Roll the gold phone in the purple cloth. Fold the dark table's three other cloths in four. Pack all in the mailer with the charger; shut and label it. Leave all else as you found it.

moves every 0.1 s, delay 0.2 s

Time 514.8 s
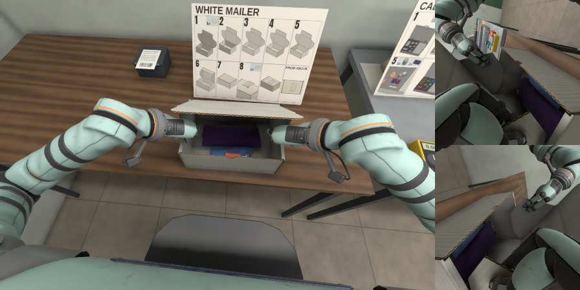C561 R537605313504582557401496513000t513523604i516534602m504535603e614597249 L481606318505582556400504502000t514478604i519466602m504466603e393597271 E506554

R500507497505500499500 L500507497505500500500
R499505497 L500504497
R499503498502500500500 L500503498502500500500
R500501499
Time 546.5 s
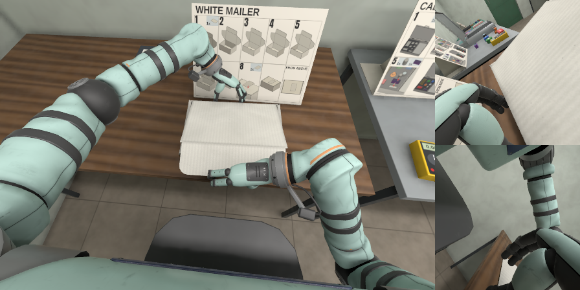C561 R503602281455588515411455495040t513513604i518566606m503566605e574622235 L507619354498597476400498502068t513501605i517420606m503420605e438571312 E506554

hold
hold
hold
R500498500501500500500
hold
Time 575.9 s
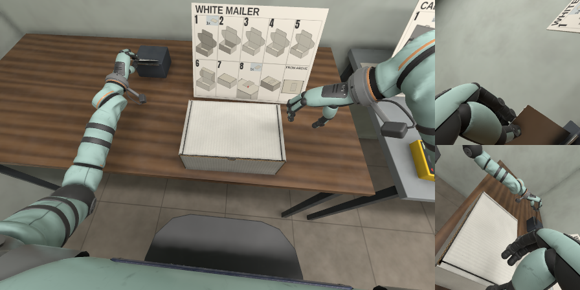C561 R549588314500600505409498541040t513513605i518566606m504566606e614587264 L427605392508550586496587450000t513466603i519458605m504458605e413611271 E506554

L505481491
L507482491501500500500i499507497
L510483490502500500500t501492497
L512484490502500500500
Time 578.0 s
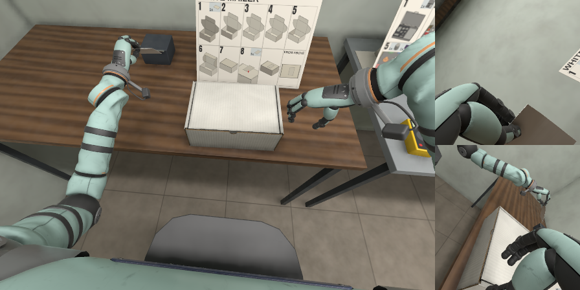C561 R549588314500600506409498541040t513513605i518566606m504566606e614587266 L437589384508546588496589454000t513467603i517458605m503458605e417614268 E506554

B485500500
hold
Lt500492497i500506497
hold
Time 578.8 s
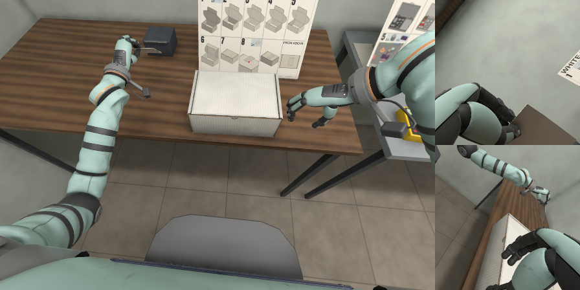C561 R549588314500600506409498541040t513513605i518566606m504566606e614587264 L437590383508547588496588454000t513466603i518458604m503458605e417614267 E506554

hold
R500499502 L503499499
R500498502500499500500 L507498496
R500498505500498500500 L513497493
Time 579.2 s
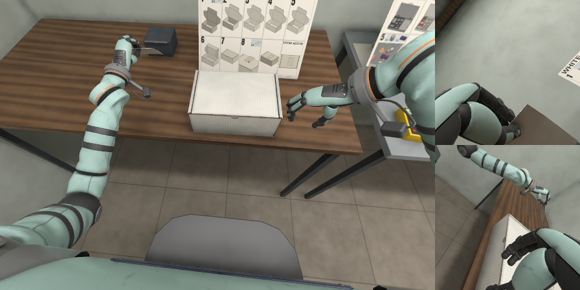C561 R549588314500600505409498541040t513513605i518566606m504566606e614587264 L438590384508547588495588453000t513466603i518458604m503458605e417614267 E506554

R500499509499498500500 L519496492
R500499512499497500500 L524497491
R500499513499497500500 L526497491
R500499514499497500500 L526497490
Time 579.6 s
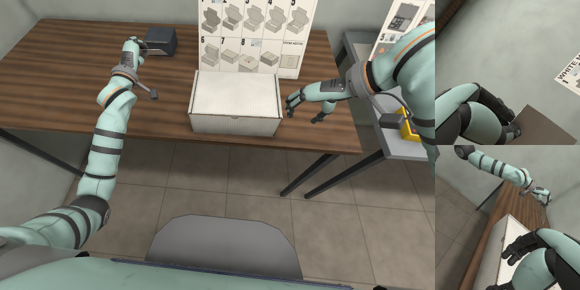C561 R549589318500600504407499538040t513513605i518566606m504566606e613586267 L446589381508547588496588453000t513466603i518458604m503458605e424617266 E506554

R499500514499497500500 L527497490
R499500514499498500500 L527497489
R500499514499498500500e490501511 L525497489
R500499515500497500500 L525498490
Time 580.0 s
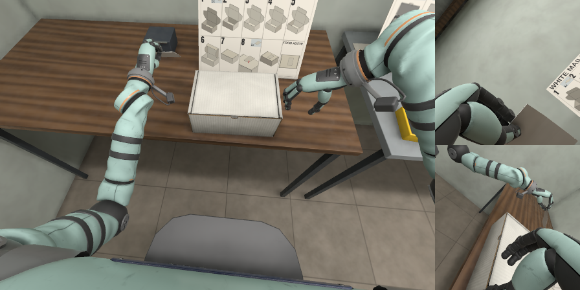C561 R549589325500600501406499534040t513513605i518566606m504566606e610584272 L458589377508547588496588453000t513466603i518458604m503458605e435620263 E506554

R499500515500497500500 L526498490
R499500515499497499500 L526499489
R499500515499497500500 L526499489e519500493
R499500516499497500500 L525498488500500501500e512500495
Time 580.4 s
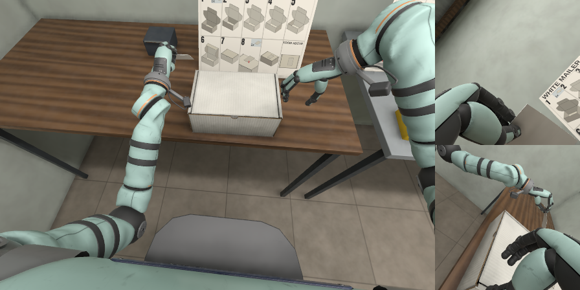C561 R549590332500600500404500529040t513513605i518566606m504566606e606583277 L469589372508547588496588453000t513466603i518458604m503458605e446621259 E506554

R499500517499497500500 L525498487e509500495
R498501517500497500500 L525499487500500501500e508500496
R498500517500497500500 L525500487500500502500e507500497
R498501517499497500500 L525500487e505500498
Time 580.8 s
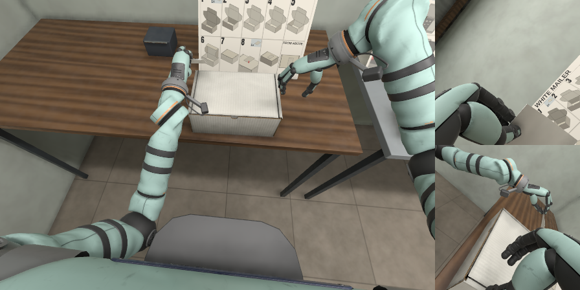C561 R548591341500600498403500524040t513513605i518566606m504566606e601582282 L482589367506547588494588453000t513466603i518458604m503458605e451621257 E506554

R498501517499497500500 L525499487501500501500e504499499
R497501518500497500500 L525500488e505499500
R497502518500497500500 L525500488500500501500e506499501
R497503518499497500500 L525500489500500502500e506498503
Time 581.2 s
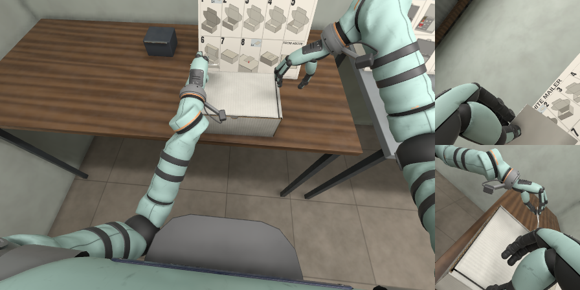C561 R547592349499600496402500519040t513513605i518566606m504566606e595579288 L494589361505546588493588454000t513466603i518458604m503458605e454621255 E506554

R496502519499497500500 L525500491e506497505
R494503519500496500500 L525503493500500501500e505497507
R492505518500496500500 L524505494e504497509
R489505517500496500500 L523506495500500500500e503497510
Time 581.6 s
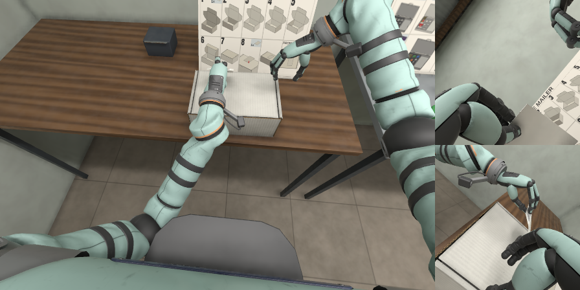C561 R546594357499600494401500514040t513513605i518566606m504566606e588575294 L504591358503547588491588454000t513466603i518458604m503458605e456620256 E506554

R487505515500497499500 L520508496e502497510
R490504510500498499500 L513506497e500497509
R494502505500498500500 L508504498e499498507
R496499501 Le499499505
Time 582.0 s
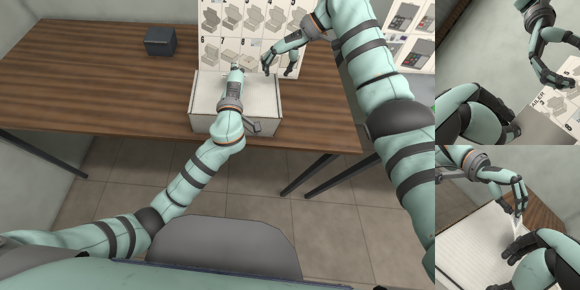C561 R542597364500600492400500509040t513513605i518566606m504566606e579570299 L513594357503547588491588454000t513466603i518458604m503458605e457619259 E506554

hold
hold
hold
hold
hold
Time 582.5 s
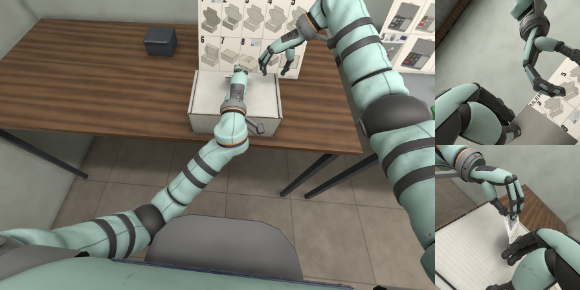C561 R541597365499600493400500508040t513513605i518566606m504566606e577569299 L514595357503547588491588454000t513466603i518458604m503458605e457619261 E506554

hold
L498499499
hold
Lt499492497i499506498
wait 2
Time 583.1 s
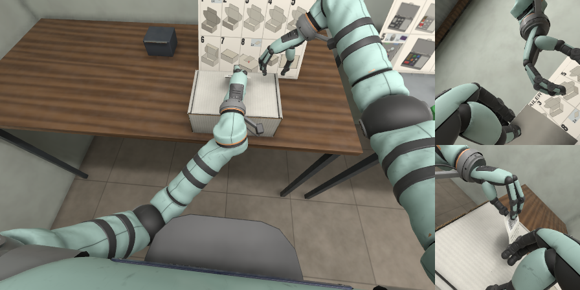C561 R541597364499600493400500508040t513513605i518566606m504566606e577570299 L513595357503547588491588454000t513466603i517458605m503458605e457619260 E506554

R498499499 L499499498
R496499499 L500500498e496499505
R493499498 L500502497e494499507
R491500499501501499500 L500503496e494500505
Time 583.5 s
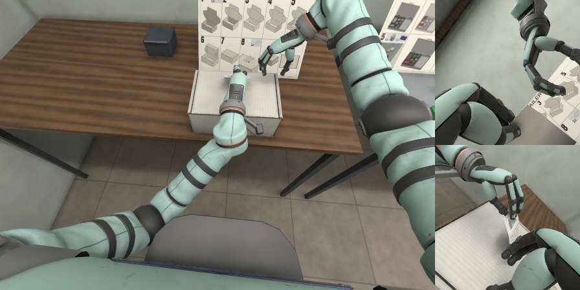C561 R540597365499600493400500508040t513513605i518566606m504566606e577569300 L513595357503547588491588454000t512466603i517458605m503458605e456619261 E506554

R489501499 L499504495e494500503
R489501500 L499505493e493500501
R489500501 L498506493e493501501
R489501501 L498507493e493501501
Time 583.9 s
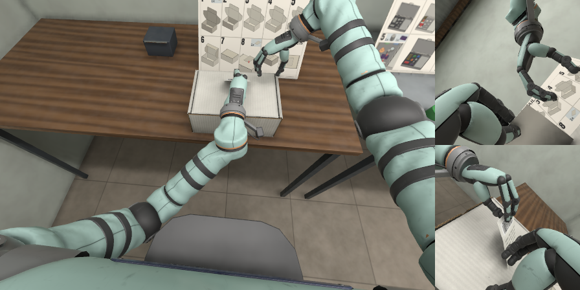C561 R536599365500600493400501508040t513513605i518566606m504566606e575570300 L514598355503547588491588454000t512466603i517458605m503458605e453619262 E506554

R489501500 L499506494e496501499
R489501500 L499505495e498501498
R489501500 L500505495e499501498
R489501500 L500504496e499500499
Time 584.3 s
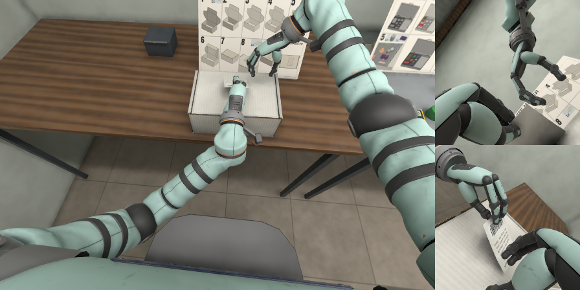C561 R531600366500600493400501509040t513513605i518566606m504566606e572570301 L513601352503547588491588454000t512466603i517458605m503458605e450620261 E506554

R489501500 L499503497
R488501500 L499503497
R488501499 L499503498
R489501499 L499502498
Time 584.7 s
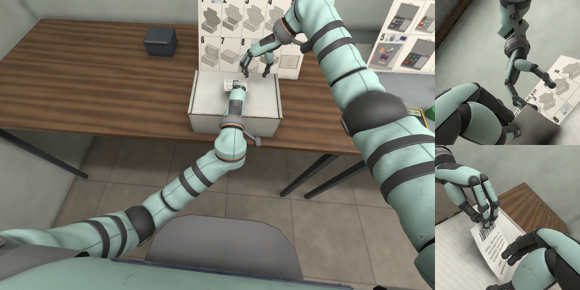C561 R526601367500600493400501508040t513513605i518566606m504566606e568569301 L513604351503547588491588454000t512466603i517458605m503458605e450620260 E506554

R490501500 L499502498
R490501500 L500503498
R490502499 L500503498
R490502499 L500502498
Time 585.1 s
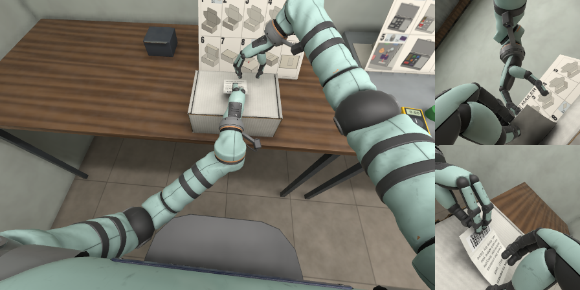C561 R522602367500600493400501508040t513513605i518566606m504566606e565569302 L513605351503547588491588454000t512466603i517458605m503458605e449620259 E506554

R490503499 L500502498
R491504499 L499503498
R492506499 L499503498
R492506499 L500502498
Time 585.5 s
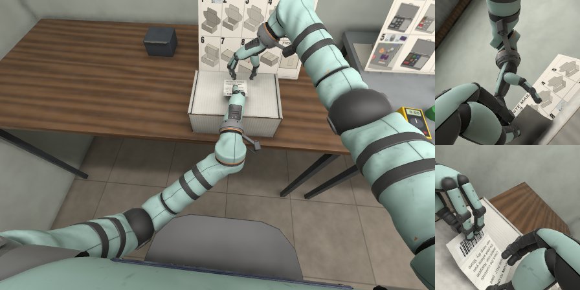C561 R518604367500600493400501508040t513513605i518566606m504566606e562568302 L513607350503547588491588454000t512466603i517458605m503458605e449621258 E506554

R492506499 L500502499
R493505499 L500502499
R495503498 L500501499
R497501498 L500500499
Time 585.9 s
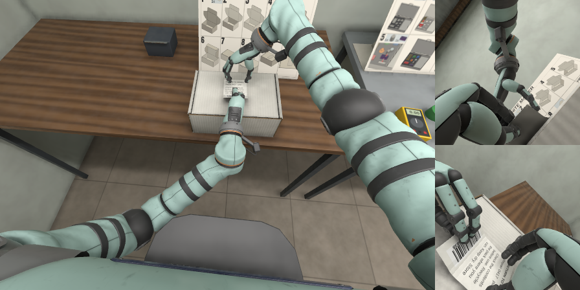C561 R514608368500600493400501509040t513513605i518566606m504566606e559568302 L513609350503547588491588454000t512466603i517458605m503458605e449621258 E506554

R499500498
L500499499
hold
hold
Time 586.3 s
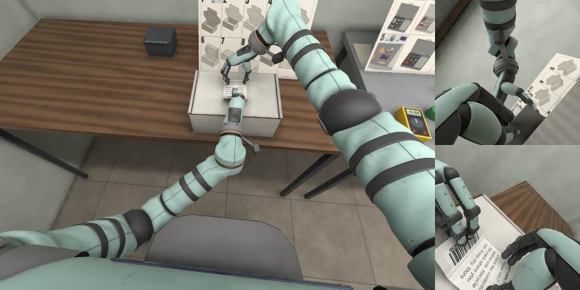C561 R514609368500600493400501508040t513513605i518566606m504566606e558569302 L513609350503547588491588454000t512466603i517458605m503458605e449621258 E506554

hold
Lm500503499
hold
L501498499
hold
R501498498
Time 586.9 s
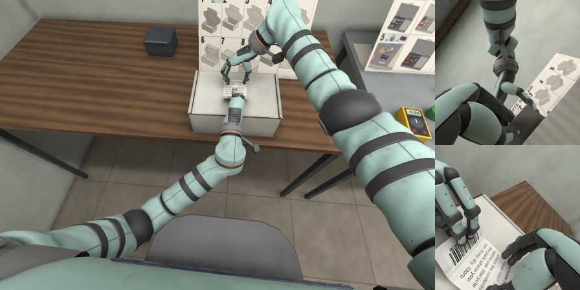C561 R514609368500600493400501509040t513513605i518566606m504566606e558569302 L513609350503547588491588454000t512466603i517458605m503458605e449621258 E506554

hold
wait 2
R500499498
R500500498501499501500
R500502497502499501500
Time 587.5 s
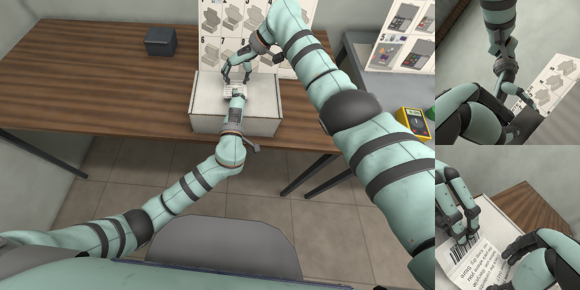C561 R514609368500600493400501509040t513513605i518566606m504566606e558569302 L513609350503547588491588454000t512466603i517458605m503458605e449621258 E506554

R500502497503500500500
R500502498503500500500
R500502498
R500503498501500500500
